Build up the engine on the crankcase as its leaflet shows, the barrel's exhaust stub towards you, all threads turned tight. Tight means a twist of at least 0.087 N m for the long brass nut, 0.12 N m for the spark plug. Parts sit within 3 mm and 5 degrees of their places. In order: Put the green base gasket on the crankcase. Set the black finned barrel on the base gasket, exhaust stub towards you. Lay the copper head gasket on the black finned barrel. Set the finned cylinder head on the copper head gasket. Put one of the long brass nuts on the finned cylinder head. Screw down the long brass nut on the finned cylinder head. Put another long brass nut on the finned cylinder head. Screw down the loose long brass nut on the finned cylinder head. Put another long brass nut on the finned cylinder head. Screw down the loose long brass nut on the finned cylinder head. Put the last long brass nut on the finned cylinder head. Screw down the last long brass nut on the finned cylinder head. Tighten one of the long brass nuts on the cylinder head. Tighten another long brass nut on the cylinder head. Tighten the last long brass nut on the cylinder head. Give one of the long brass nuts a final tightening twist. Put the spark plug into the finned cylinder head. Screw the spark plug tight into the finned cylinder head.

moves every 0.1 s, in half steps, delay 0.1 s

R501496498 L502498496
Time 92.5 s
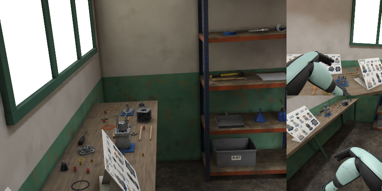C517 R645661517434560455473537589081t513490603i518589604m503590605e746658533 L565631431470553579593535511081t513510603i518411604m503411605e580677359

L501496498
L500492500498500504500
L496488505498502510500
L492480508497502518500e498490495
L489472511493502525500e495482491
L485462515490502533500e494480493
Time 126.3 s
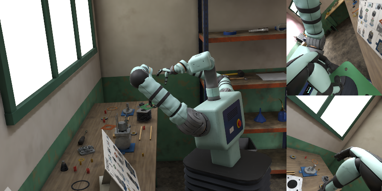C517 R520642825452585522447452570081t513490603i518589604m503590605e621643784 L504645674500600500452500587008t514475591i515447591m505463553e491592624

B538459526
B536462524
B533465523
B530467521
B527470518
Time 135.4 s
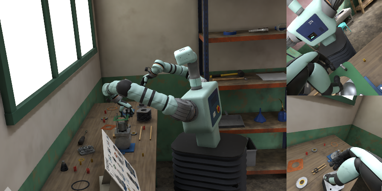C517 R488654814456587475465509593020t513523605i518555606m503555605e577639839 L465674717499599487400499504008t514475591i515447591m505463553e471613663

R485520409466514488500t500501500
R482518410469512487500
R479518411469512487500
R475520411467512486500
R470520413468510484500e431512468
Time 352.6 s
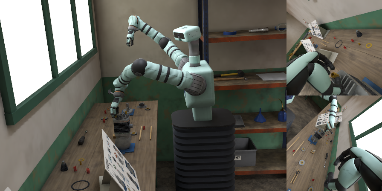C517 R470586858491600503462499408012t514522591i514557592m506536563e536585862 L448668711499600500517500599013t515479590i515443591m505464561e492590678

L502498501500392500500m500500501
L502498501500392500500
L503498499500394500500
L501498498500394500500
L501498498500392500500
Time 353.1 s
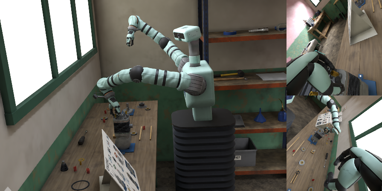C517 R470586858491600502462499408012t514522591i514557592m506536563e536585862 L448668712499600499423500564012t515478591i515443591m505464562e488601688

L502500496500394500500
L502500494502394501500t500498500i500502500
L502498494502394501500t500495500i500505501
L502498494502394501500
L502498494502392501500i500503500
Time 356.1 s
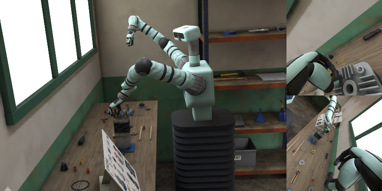C517 R470586858491600502462499408012t514522591i514557592m506536563e536585863 L448669712500600499596500527000t519464588i517455588m506462553e497586662

L501496487504560500500t493508503i499497503
L499498487504518502500t493506502i499498502
Lt493503501m500500502
L499498497503500499500t496500500
L500498500t499498499m500500502
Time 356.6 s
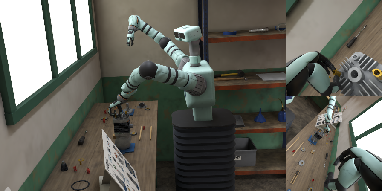C517 R471586857491600503462499408012t514522591i514557592m506536563e536585862 L448669711500600500599500489003t512473592i515451592m506463560e502588650

Lt502497499i500501499m500500502
Lt504496498
hold
L503496499500496500500t504503499i499494500
L502494501500492500500t504507499i499492500
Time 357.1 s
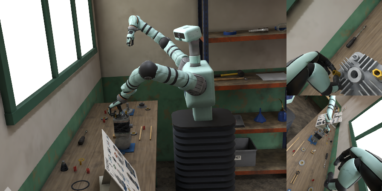C517 R471586858491600503462499408012t514522591i514557592m506536563e536585862 L448669711500600501599500490002t513472591i515452592m506463562e502588650

L504494502500490500500t503508499
L504496502500488500500
L503496499500488500500t499501500
L503496497500488500500i500499500
L503496497500468500500
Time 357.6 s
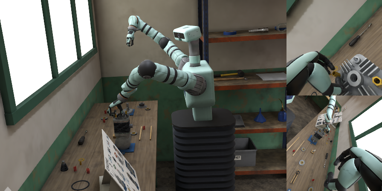C517 R470586858491600502462499408012t514522591i514557592m506536563e536585863 L448668711500600501600500500013t516479590i514444592m506463562e501587652

L503498497500428500500
L501500498500402500500
L502498501500396500500
L502498501498394499500
L503498499498394499500
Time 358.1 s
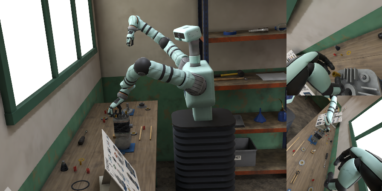C517 R470586858491600503462499408012t514522591i514557592m506536563e536585862 L448668711500600501572499570012t515478590i514443592m506463562e495586667

L504498500497394501500
L503498497499394502500
L503498499500394500500
L503498499500396500500
L502498501500396500500
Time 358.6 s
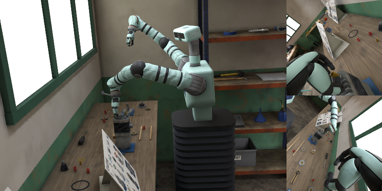C517 R471586858491600503462499408012t514522591i514557592m506536563e536585863 L448668711499600500477500597012t515478590i514443592m506463562e490593684

L502500501500396500500
L503500499500398500500t500495500i501505500
L502498496500396500500
L502498496500396500500i501505500
L502498496502398501500i500505500
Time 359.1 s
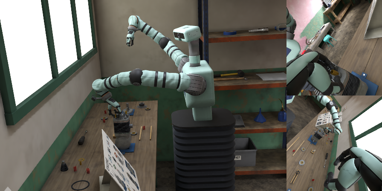C517 R470586858491600502462499408012t514522591i514557592m506536563e536585863 L448668712500600499405500531007t515475590i515447592m506463562e487605688

L502498494502420501500i500500499
L502500496500462500500t500499500i500500499e500520474
L503500499500492500500t500498500i500500499
L502500501t500497500
L503500499502524501500t500497500
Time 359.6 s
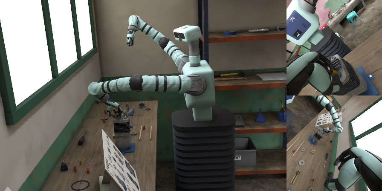C517 R471586858491600503462499408012t514522591i514557592m506536563e536585863 L448669712500600499401500485005t515472590i515446592m506463562e486611678

L505500498502562501500t500500499i500503499
L505498498500586500500t500497497i501507497m500500498
L503498497499594502500t501493496i502510495m500500497
L503498497499596502500t501492496i502510495
L504496495498596499500t501493497i502511495m500500497
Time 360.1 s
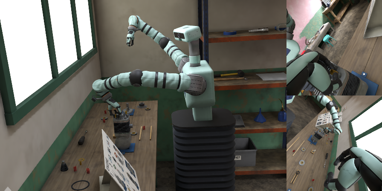C517 R471586858491600502462499408012t514522591i514557592m506536563e536585863 L448669712499600500413499550000t515469588i515449591m506463560e487606687

L504496495498596499500t501492497m500500497
L504496495500596500500
L502498494500596500500t500491496i502510495m500500497
L502498494500594500500t500490495
L502498494500594500500m500500497e511474459
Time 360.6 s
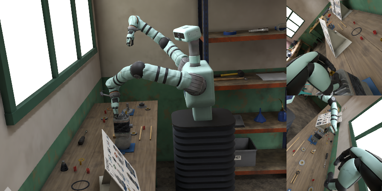C517 R471586858491600502462499408012t514522591i514557592m506536563e536585863 L448669712500600500488500599000t516469590i515451591m506463556e490594686

L503498493500594500500
L503498493502594501500
L503498493502594501500m500499499
L503496493500572500500
L503496493501532498500t499490495i501508496m500499499
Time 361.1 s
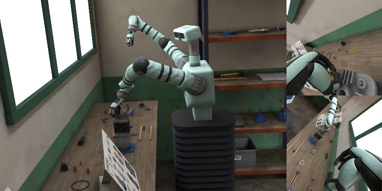C517 R471586858491600502462499408012t514522591i514557592m506536563e536585863 L448669712499600500570501572000t517470590i516451591m506463553e494587672

Li501507496
Lt498491495
Lt498492495i501506496
L503496493502496501500t499496498i501503499
L504496491502492501500t501500500i500501500
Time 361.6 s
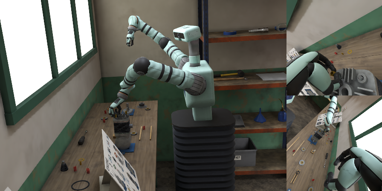C517 R470586858491600502462499408012t514522591i514557592m506536563e536585863 L448669712500600500575500566000t517470590i515451591m506462553e495586669

L504494491500488500500t500501500i500499500
L503494493500486500500t499502500i499498500
L502496494502486501500t499502500i500497500
L502498496502488501500t499502500i499496500
L499498497500468500500t498506501i499494500m500501504
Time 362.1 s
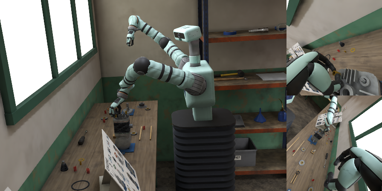C517 R471586858491600502462499408012t514522591i514557592m506536563e536585863 L449668711500600500568500573005t517473591i515449592m506462553e495586670

L499498497500434500500t497507501m500500505
L500500500500410500500t497507501m500500505
L502500501500404500500t499502499i500498500m500500505
L502498501499404502500t500499499m499501504
L503498499500404500500t500498499m499501504
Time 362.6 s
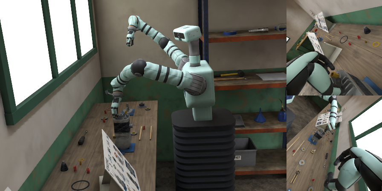C517 R470586858491600502462499408012t514522591i514557592m506536563e536585862 L448669711500600500502500600014t514480591i514444592m506463559e491591681

L503498499500404500500
L503498497500406500500
L501498498500406500500
L501498498500404500500
L503498499500404500500t500495500i500505500
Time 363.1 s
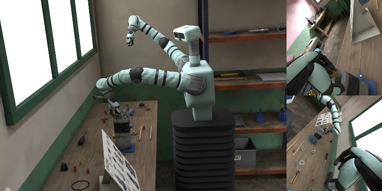C517 R470586858491600503462499408012t514522591i514557592m506536563e536585863 L448669712500600500421500561012t515478591i514443592m505464562e488601689

L502498496500404500500
L502498494500428500500i500505500e493536465
L504498495500468500500i500501500
L503500497502492501500
Lt500499500
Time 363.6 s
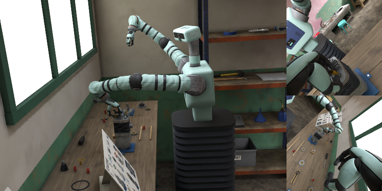C517 R471586858491600503462499408012t514522591i514557592m506536563e536585863 L448669711500600499400500504006t515473591i515446592m505464562e486610682

Lt500498500
Lt500498500
Lt500498500
L504500495t500500499i500503499
Lt501495497i502508497m500500499
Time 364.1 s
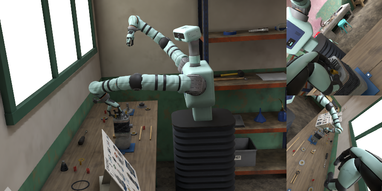C517 R470586858491600502462499408012t514522591i514557592m506536563e536585862 L448669712500600500400500504004t515471591i515446592m505464562e486610682

Lt502489493i503514492m501500497
L503498499500502500500t502482489i504519488
Lt502486491i503518488m500500497
L502496496500516500500t502484491i503519488m500500497
L502496496500542500500i504519487
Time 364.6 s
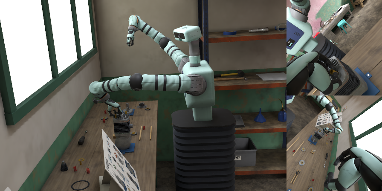C517 R471586858491600502462499408012t514522591i514557592m506536563e536585862 L448669712500600500400500506000t515468588i516449592m505464559e486610682

L502498496500558500500m500500497
L503498497500564500500t502485490
L503498497500554500500
L502498494500534500500m500500498
L502498494500522500500
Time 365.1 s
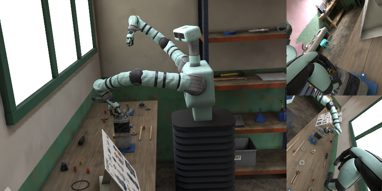C517 R471586858491600502462499408012t514522591i514557592m506536563e536585862 L448669712500600499415500553000t515467589i515449592m505464555e487605688

L502498494500518500500
L502498494500516500500
L502498494500516500500m500499499
L502498494502516501500
L502498494502516501500
